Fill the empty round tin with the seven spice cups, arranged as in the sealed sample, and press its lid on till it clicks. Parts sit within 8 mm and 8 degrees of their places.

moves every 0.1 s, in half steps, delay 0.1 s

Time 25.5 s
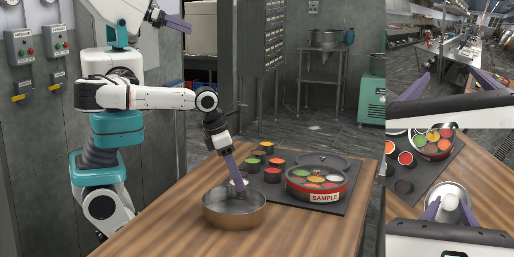C518 R530635533534594502507500400056e432566528 L496546743593535492502474404128e418579796

R533502504500500500504
R559506504
R553512505
R531514502
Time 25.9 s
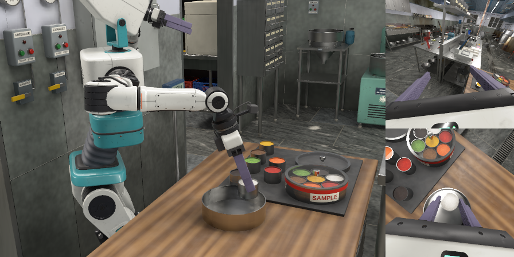C518 R538636533534594503507500400057e439568527 L497546743593535492502474404128e418579796

R512516500
R502526500
R502544502e504506499
R502552502e508510499
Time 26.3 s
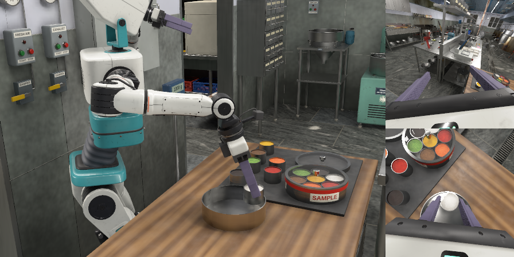C518 R541642533534594502506500400057e443569527 L496546743593535492502474404128e418579796

R504544499
R504528499500500500510
R500514500500500500505
hold
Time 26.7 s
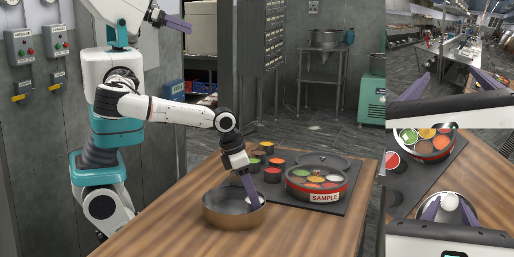C518 R542650534534594502507500400057e445571527 L496546743593535492502474404128e418579796

hold
hold
hold
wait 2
R500476500
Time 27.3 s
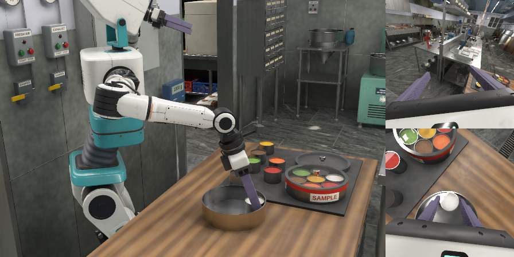C518 R542650534534594502507500400062e445571527 L496546743593535492502474404128e418579796

R501450504500500500503
R504440526
R505442554500502502505
R507466580
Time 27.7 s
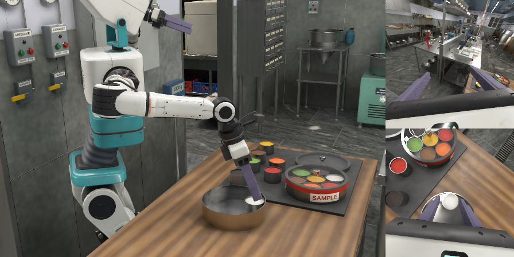C518 R542641536534594502507500400062e444570527 L496546743593535492502474404128e418579796

R510490600500502502507
R511500608500502502500
R511502610500502502503
R511502610
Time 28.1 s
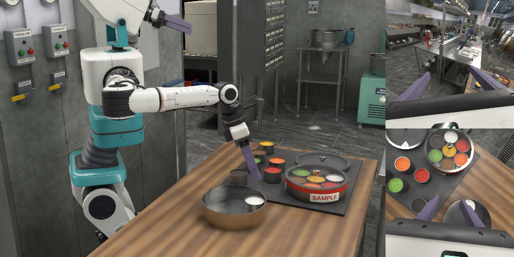C518 R544637556533594501505500400069e452572528 L496546743593535492502474404128e418579796

R511500610
R511500608500502502500
R511502608
R511502610
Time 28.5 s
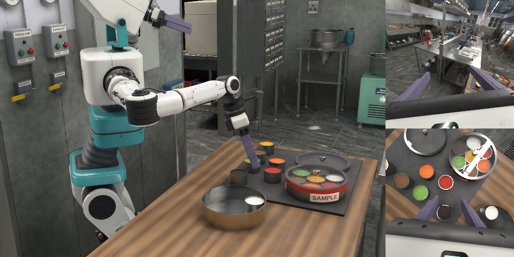C518 R546637580532595501503500400072e468578531 L496546743593535492502474404128e418579796

R510506604500502500500e581528545
R507514580
R505520554
R502516526502500502500
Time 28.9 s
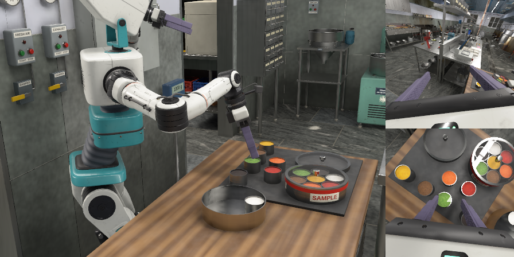C518 R549639602532595500502499400072e485585541 L497546743593535492502473404128e418579796

hold
R500500502
hold
R500502500
R500516500
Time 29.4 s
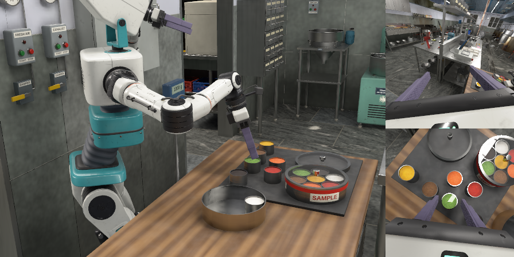C518 R549641606531595501502500400072e487586543 L496546743593535492502474404128e418579796

R500532500
R500538500
R500534500
R498522500
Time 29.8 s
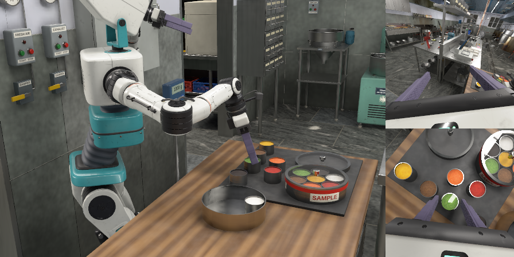C518 R549646606531595501502500400072e487588543 L496546743593535492502474404128e418579796

hold
R500500500
R500500500500500500479
hold
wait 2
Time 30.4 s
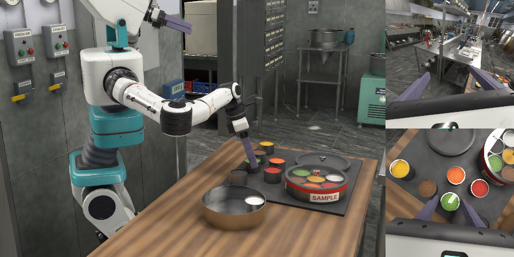C518 R549649606531595501502500400072e487588542 L496546743593535492502474404128e418579796

hold
hold
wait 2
R500476500500506500490
R499452494500514500500
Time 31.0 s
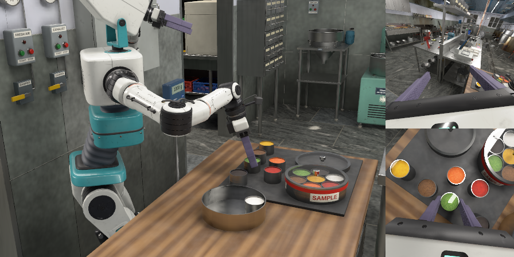C518 R549649606531595501502500400057e487588542 L496546743593535492502474404128e418579796

R491438477500524500500
R480436456500532500500
R468450432500534500500
R458470417500534500500
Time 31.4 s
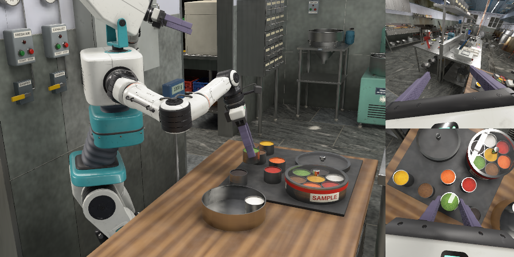C518 R547637601531595496485500401057e485585541 L497546743593535492502473404128e418579796

R455484407498532500500
R455494405498530502500
R453500406500530502500
R453500406500530500500
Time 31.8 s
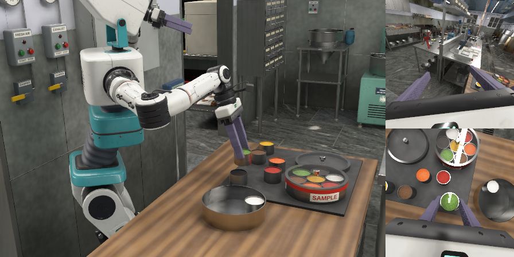C518 R537633581529595488461500408057e469579532 L496546743593535492502473404128e418579796

R453498406500530500500
R453500406498530502500e417472487
R455502405498530502500e418480491
R457506411500530500500
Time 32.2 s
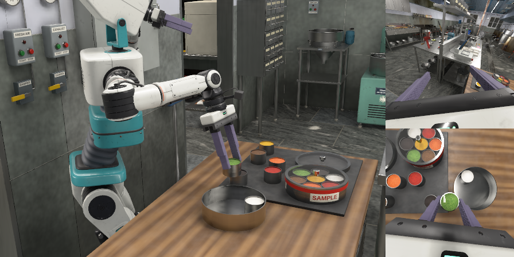C518 R526633560525595482441500419057e449571527 L496546743593535492502473404128e418579796

R464514430500526500500
R476518455498518500500
R489514477498510500500
hold
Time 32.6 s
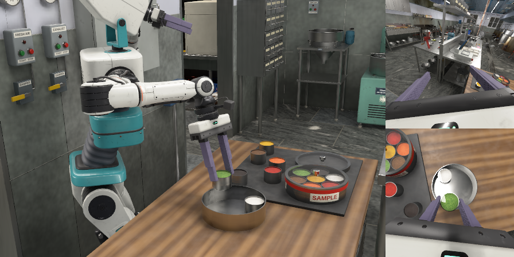C518 R518635545521595478427500432057e436568527 L496546743593535492502474404128e418579796

hold
hold
hold
R500518502500500500504
R502538502
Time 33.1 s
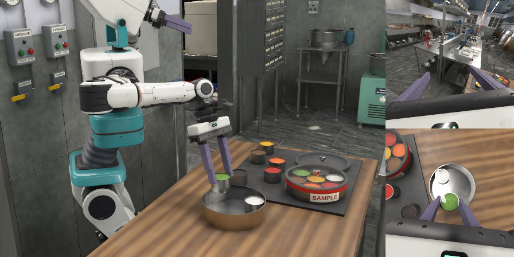C518 R518636544521595477426500433057e436568527 L496546743593535492502474404128e418579796

R503550504
R499554504
R496544503
R498528502500500500510
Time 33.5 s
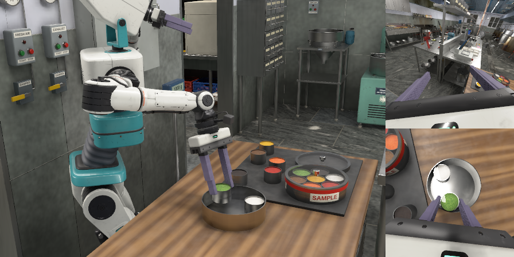C518 R518647544521595477425500433057e438567527 L497546743593535492502474404128e418579796

R498514502500500500505
hold
hold
hold
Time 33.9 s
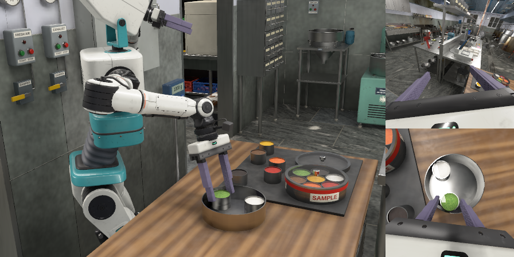C518 R518650544521595477425500434067e439567527 L496546743593535492502474404128e418579796

hold
hold
hold
R500478500
R503454504
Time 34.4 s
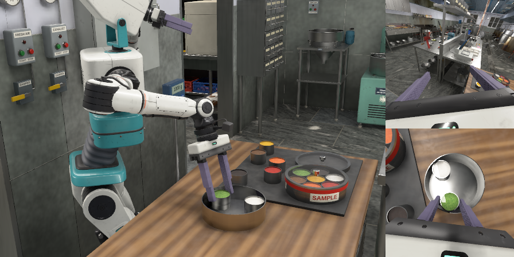C518 R518650544521595477425500433062e439567527 L497546743593535492502474404128e418579796

R514438516500496500500e508510499
R528438530500494500504e532522498
R548462552500494500500
R562490570498492500506
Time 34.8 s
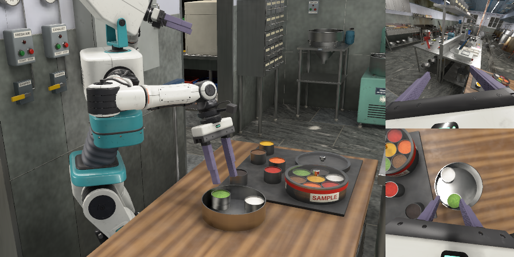C518 R522637549522595478427500431062e441569527 L496546743593535492502474404128e418579796

R569502577498492498500
R570502579500494498500
R567500577500494498500
R567498577498494498504
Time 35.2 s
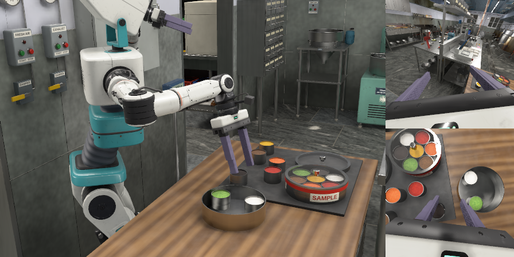C518 R537637567523595478431500427068e463577530 L496546743593535492502474404128e418579796

R567500577500494498500
R567500577500492498500
R567500577500492498500
R569500577500492498500
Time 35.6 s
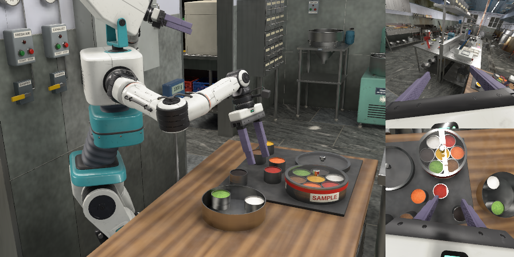C518 R552637584525594479435500424072e485585541 L496546743593535492502474404128e418579796

R567502577498492498500e570510569
R563506574500494498500
R550514558499494496500
R533520536499494496500
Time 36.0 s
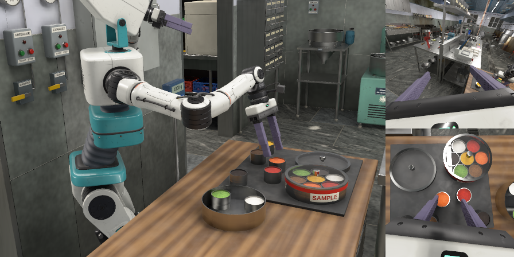C518 R567638600526594479439499421072e501588556 L497546743593535492502474404128e418579796

R516514516
R505506503
hold
hold
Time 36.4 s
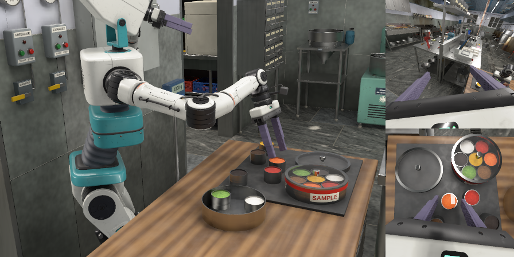C518 R570640604528594479441500420072e504589561 L496546743593535492502474404128e418579796

R500516500
R500532500
R502538500
R502536500
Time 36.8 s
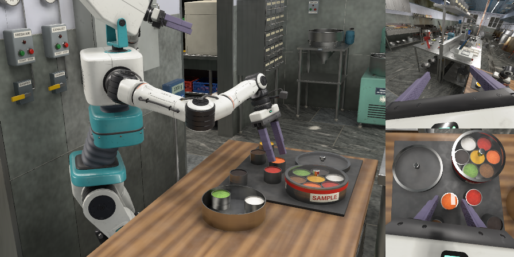C518 R570645604528594480441500419072e503591560 L496546743593535492502474404128e418579796

R500522500
hold
R500500500
R500500500500500500479
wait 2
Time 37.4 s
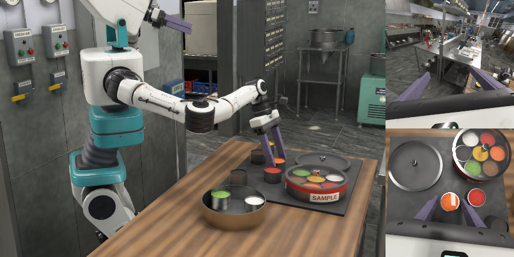C518 R570649603528594480441500420072e503593560 L496546743593535492502474404128e418579796

hold
hold
hold
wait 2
R500478500500508500490
